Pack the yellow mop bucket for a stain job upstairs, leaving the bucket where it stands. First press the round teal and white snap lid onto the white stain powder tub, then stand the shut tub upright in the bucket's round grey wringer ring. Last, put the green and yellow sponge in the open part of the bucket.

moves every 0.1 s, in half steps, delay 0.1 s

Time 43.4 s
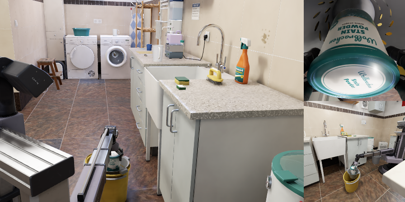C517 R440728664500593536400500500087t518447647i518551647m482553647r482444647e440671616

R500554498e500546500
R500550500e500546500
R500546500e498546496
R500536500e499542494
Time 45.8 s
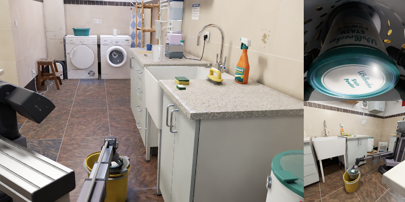C517 R440744664500593537400500500087t518447647i518550647m482553647r482444647e440687616

hold
Rt500516500i499476499m499479500r499520501
R500502500t500508500i500488500m500490500r500510501
Rt500499500i500500501m500500501r500500501
Ri500501500m500501500r500499500
Rt500498500i500501500m500501500r500499500
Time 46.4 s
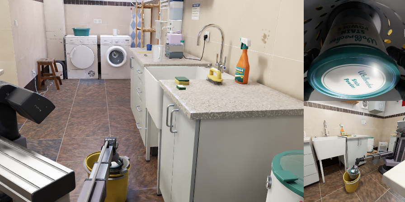C517 R440745664500593537400500500091t518445647i518552647m482555647r482441647e440688616

Rt500498500i500501500m500501500r500499500
Rt500497500i500503500m500502500r500498501
Rt500491500i500512500m500509500r500491500
Rt500487500i500516500m500515500r500484499
Rm500511500r500488499
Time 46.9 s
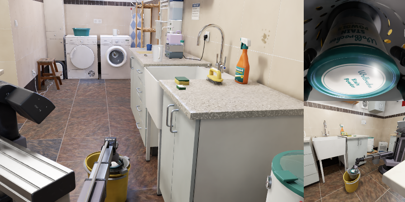C517 R440745664500593537400500500112t518435647i518564647m482565647r482430647e440688616

Rr500496500
Rr500503500
Rr500505500
hold
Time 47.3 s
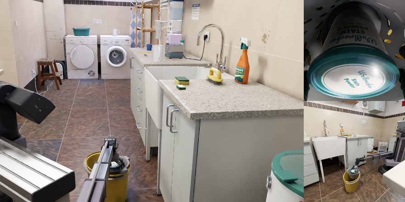C517 R440745664500593537400500500123t518430647i518570647m482570647r482429647e440688616

hold
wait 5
R500496500
R500490500e500490500
R500480500e500480500
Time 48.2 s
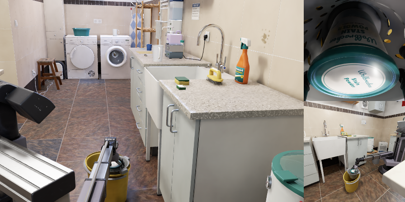C517 R440744664500593537400500500123t518430647i518570647m482570647r482430647e440688616

R500472500e500472500
R500464500e500466500
R500458500e500460500
R500452500e498456498
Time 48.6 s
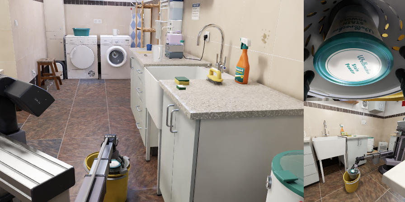C517 R440737664500593537400500500123t518430647i518570647m482570647r482430647e440680616

R500446500e499454494
R500440500e499454490
R500442500e499454492
R500440500e498454496
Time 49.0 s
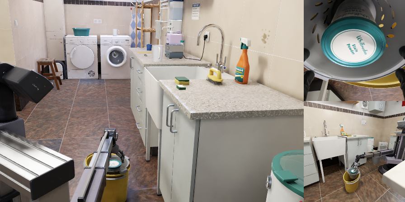C517 R440728664500592539400500500123t518430647i518570647m482570647r482430647e440672615

R500444500e500454498
R500444500e500454500
R500444500e500454498
R500442500e500454498
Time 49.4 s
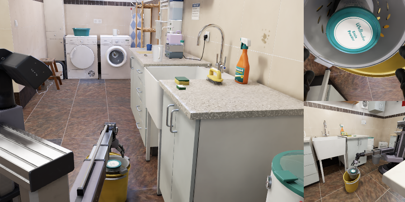C517 R440718664500592539400500500123t518430647i518570647m482570647r482430647e440663615

R500442500e500454498
R500442500e500454498
R500442500e500454498
R500444500e500454500
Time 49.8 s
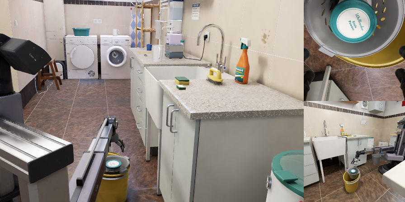C517 R440707664500592539400500500123t518430647i518570647m482570647r482430647e440650615

R500444500e500454500
R500444500e500454498
R500444500e500454498
R500444500e500454498
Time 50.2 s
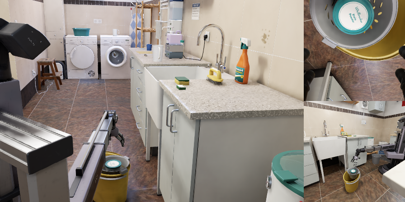C517 R440698664500592539400500500123t518430647i518570647m482570647r482430647e440642615

R500444500e500454498
R500444500e500454498
R500444500e500454500
R500442500e500454498
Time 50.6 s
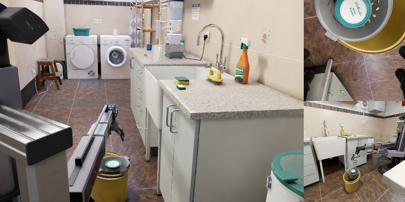C517 R440688664500592539400500500123t518430647i518570647m482570647r482430647e440633615

R500444500e500454500
R500444500e500454498
R500444502e500454500
R500444500e500454498
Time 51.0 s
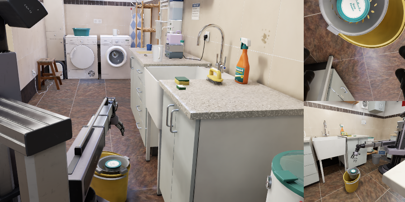C517 R440678664500592539400500500123t518430647i518570647m482570647r482430647e440622615

R500444500e500454498
R500442500e500454498
R500444500e500454498
R500446500e500454500
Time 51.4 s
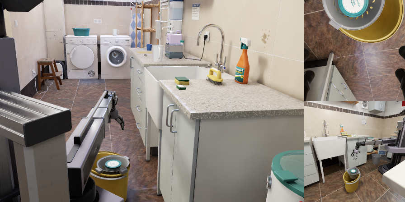C517 R440668664500592539400500500123t518430647i518570647m482570647r482430647e440612615

R500452500e500454504
R500460500e499458506
R500472500e500470504
R500484500e500484500
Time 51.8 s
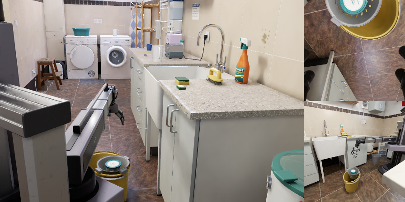C517 R440658664500593537400500500123t518430647i518570647m482570647r482430647e440601616

R500492500e500492500
hold
hold
hold
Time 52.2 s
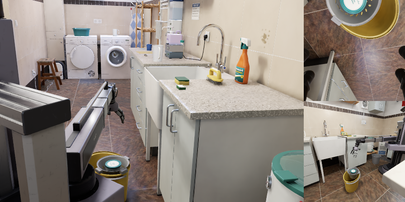C517 R440657664500593537400500500123t518430647i518570647m482570647r482430647e440600616

R500498500
R500492500
R500484500e500486500
R500476500e500478500
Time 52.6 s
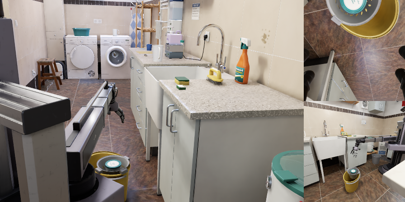C517 R440657664500593537400500500123t518430647i518570647m482570647r482430647e440600616

R500470500e500470500
R500462500e500464500
R500454500e500456498
R500448500e500454496
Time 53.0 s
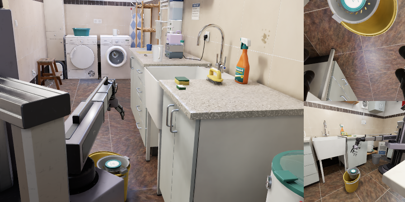C517 R440650664500593537400500500123t518430647i518570647m482570647r482430647e440594616

R500442500e499454494
R500442500e499454492
R500444500e498454496
R500442500e500454498
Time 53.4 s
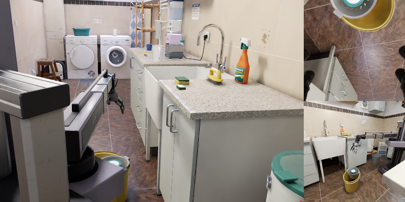C517 R440639664500592539400500500123t518430647i518570647m482570647r482430647e440584615

R500444500e500454498
R500442500e500454498
R500444500e500454498
R500442500e500454498
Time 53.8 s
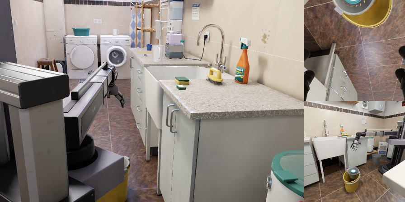C517 R440628664500592539400500500123t518430647i518570647m482570647r482430647e440571615

R500442500e500454498
R500444500e500454498
R500442500e500454498
R500442500e500454498
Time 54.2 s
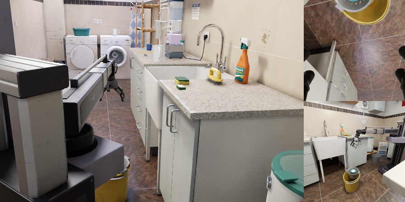C517 R440619664500592539400500500123t518430647i518570647m482570647r482430647e440564615

R500444500e500454500
R500444500e500454500
R500444500e500454500
R500444500e500454498
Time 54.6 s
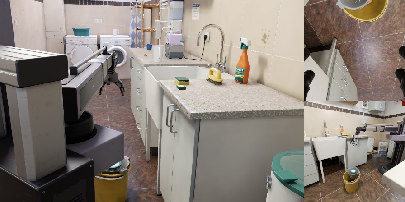C517 R440608664500592539400500500123t518430647i518570647m482570647r482430647e440551615

R500444500e500454498
R500446500e500454498
R500442500e500454498
R500444500e500454498
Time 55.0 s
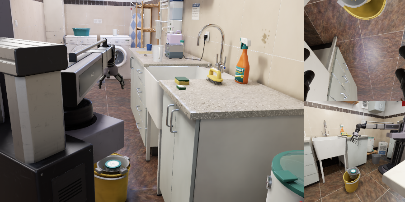C517 R440598664500592539400500500123t518430647i518570647m482570647r482430647e440541615

R500444500e500454498
R500444500e500454498
R500444500e500454498
R500444500e500454498
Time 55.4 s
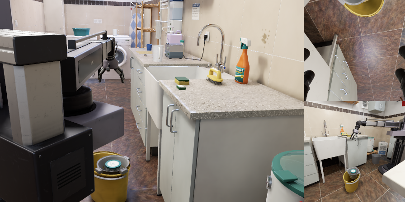C517 R440588664500592539400500500123t518430647i518570647m482570647r482430647e440531615

R500444500e500454498
R500442500e500454498
R500444500e500454500
R500448500e500454502
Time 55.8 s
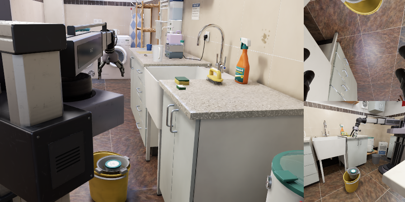C517 R440578664500592539400500500123t518430647i518570647m482570647r482430647e440521615

R500456500e499454508
R500466500e499464506
R500478500e500478502
R500488500e500488500
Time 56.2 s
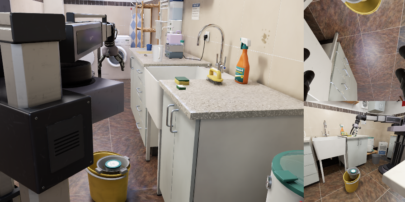C517 R440571664500593537400500500123t518430647i518570647m482570647r482430647e440515616

hold
hold
R502502500r500501500
R517500496t500505500i500495500m500494500r500506500
R538500488500498500500t500511500i500489500m500488500r500512500
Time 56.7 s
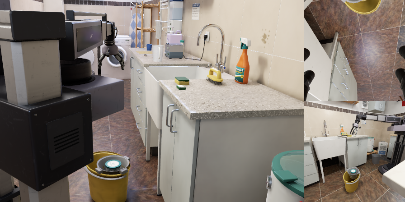C517 R440570664500593537400500500123t518431647i518570647m482570647r482431647e441513616

R569500477500496500500t500510500i500489500m500489500r500512500
R594500470500496500500t500508500i500490500m500490500r500504500
R606500468500496500500t500505500i500497500m500496500r500505500
R610500466500496500500t500504500i500497500m500497500
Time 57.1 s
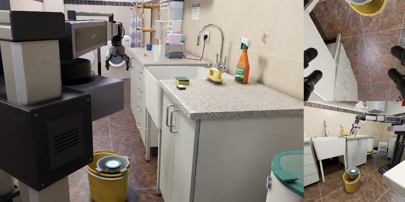C517 R453570660499593537400500498099t518442647i518558647m482557647r482442647e452513612

R610500466500494500500t500503501i500487501m500486501r500515501
R606500468t500497500i500499500m500499500r500501500
R608500466500496500500t500500499i500498500m500497500r500502500
R608500466500496500500i500505499m500506499r500495499
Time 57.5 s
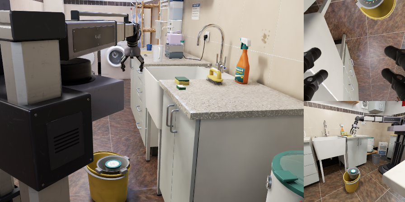C517 R475570653498593537400500495088t518445648i518549648m482548647r482451647e472513605

R608500466500494498500
R608500468
R608500466500496500500
R608500466500496500500
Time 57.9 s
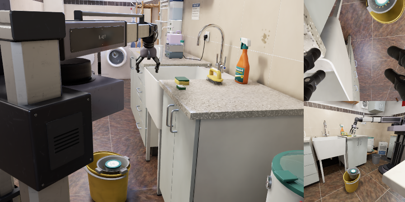C517 R501570645497593537400500491092t518446647i518554647m482554647r482447646e498513598

R606500468500494500500
R608500468
R608502466500496500500
R606502466500496498500
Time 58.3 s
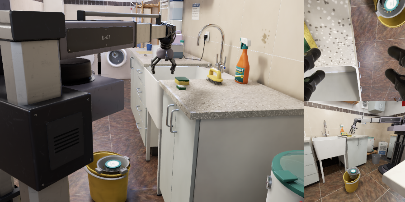C517 R523570638495593537401499487092t518446647i518554647m482554647r482447646e518513592

R604500467500494498500
R600500469
R577500476498498500500
R548500485498498500500
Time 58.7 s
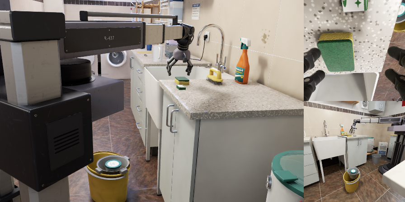C517 R545570631494592538401500484092t518446647i518554647m482554647r482447646e536513587

R523500494
R508500497
hold
hold
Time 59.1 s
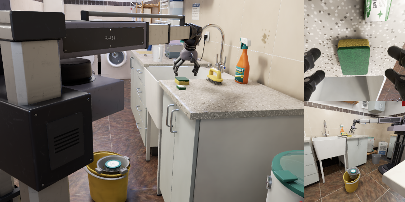C517 R549570630493593537401500483092t518446647i518554647m482554647r482447646e539513587

R495500530500498500500
R490500557
R488500569500498498500
R489500559500496498500
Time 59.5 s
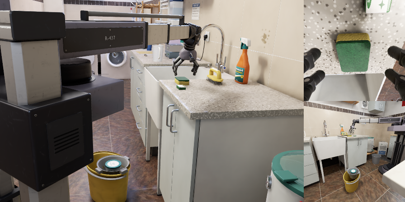C517 R548570638493593537402500482092t518446647i518554647m482554647r482447646e538513595

R492498533
R496500514
hold
hold
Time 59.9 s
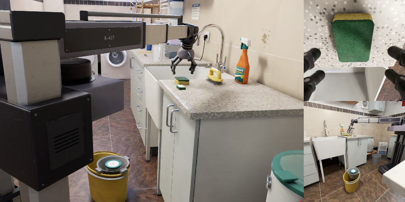C517 R546570644493593537402501481092t518446647i518554647m482554647r482447646e538513600

hold
R500510500e500510498
R500526500e500528498
R500544500e500540502
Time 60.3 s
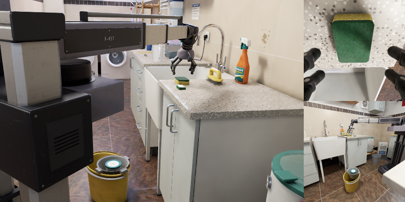C517 R546571644493593537402501481092t518446647i518554647m482554647r482447646e538514600

R500554500e500546504
R500554500e500546504
R500548500e500546498
R500534500e500536496
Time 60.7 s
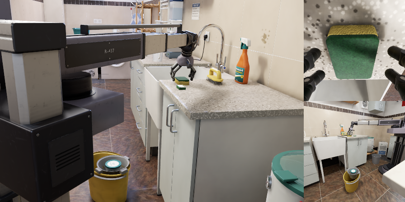C517 R546581644493593536402501481092t518446647i518554647m482554647r482447646e538523600

hold
hold
hold
hold
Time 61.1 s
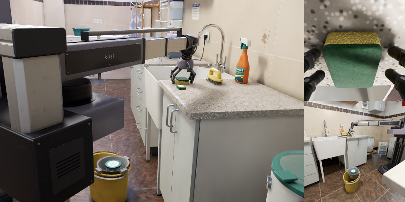C517 R546584644493593537402500481092t518446647i518554647m482554647r482447646e538527599

Rt500505500i500499500m500498500r500502500
Rt500510500i500493500m500492500r500508500
Rt500513500i500488500m500488500r500513500
Rt500508500i500488500m500488500r500513500
Rt500504500i500488500m500488500r500512500
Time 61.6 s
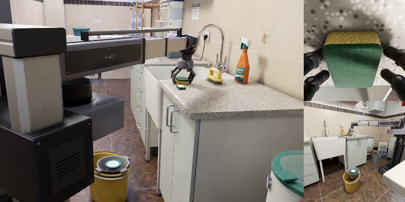C517 R546584644493593537402501481069t518459647i518544647m482543646r482458646e538527599

Rt500502500i500488500m500488500r500512500
Rt500504500i500488500m500489500r500510500
Rt500509500i500495500m500495500r500505500
Rt500512500i500494500m500495500r500505500
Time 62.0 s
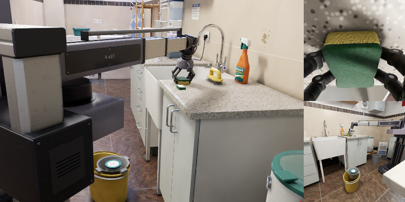C517 R546584644493593537402501481056t518462647i518535647m482534647r482466647e538527599

Rt500505500i500494500m500495500r500505500
Rt500506500
Rt500505499i500493499m500494499r500506499
Rt500521494i500472491m500473491r500527491
Rt500534487i500454479m500454480r500545480
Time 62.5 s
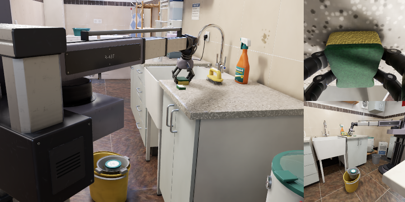C517 R546584644493593537402501481050t518467647i518534648m482534647r482467647e538527599

Rt500536483i500451473m500452474r500548474
Rt500525490i500466483m500466484r500534484
Rt500515495i500479492m500479492r500522492
Rt500509499i500488497m500487497r500513497
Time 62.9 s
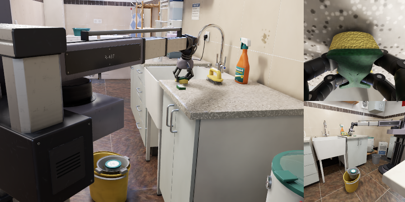C517 R546584644493593537402501481012t518484642i518513641m482514642r482486642e538527599

Rt500504500i500494499m500493499r500507499
Rt500503500i500495499m500495499r500505499
Rt500504499i500495499m500496499r500505499
Rt500504499i500495499m500496499r500504499
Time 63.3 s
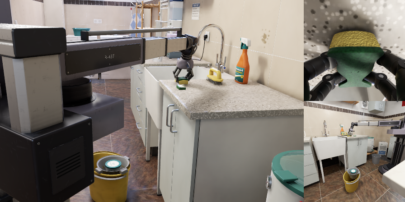C517 R546584643493593537402501481025t518479646i518521646m482520646r482480646e538527599

Rt500503499i500495499m500496499r500504499
Ri500495499m500496499r500503499
R500492502t500503500i500495499e500492500
R500476502m500495499r500504499e500476500
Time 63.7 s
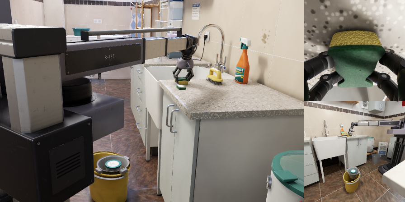C517 R546584643493593537402501481032t518477647i518525647m482525647r482476647e538527599

R500460500i500494498e500460500
R500450498m500495499r500505499e500454496
R500452500e500452498
R500462500t500505499i500493499e500462500
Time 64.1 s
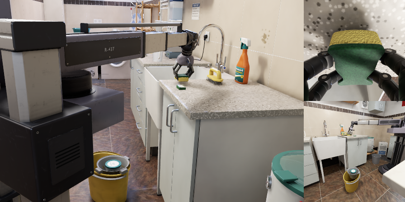C517 R546576643493593537402501481036t518475648i518528647m482527647r482474647e538518599

R500478500e500478500
hold
hold
R483504508500502500500
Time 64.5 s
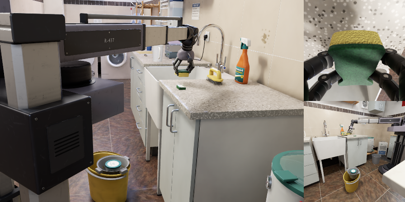C517 R546572643493593537402501481038t518475648i518529648m482527647r482474647e538515599

R460504518498502498500
R430504530494504495500
R409504540491506493500
R396506545491506493500
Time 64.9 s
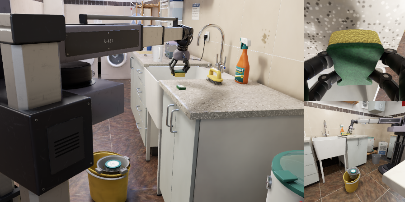C517 R536573648496594535402502483038t518475648i518529648m482527647r482474647e524515606

R394506547491506493500
R392506546491506493500
R392506546491506493500
R392504546493506493500
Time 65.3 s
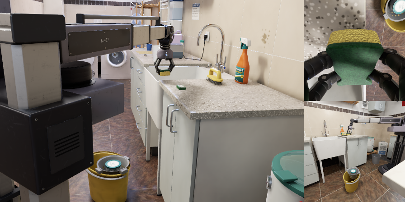C517 R517574656502596529401506487038t518475648i518529648m482527647r482474647e508515615

R394504547493506493500
R394504547491506493500
R396504547491506493500
R394502547493504493500
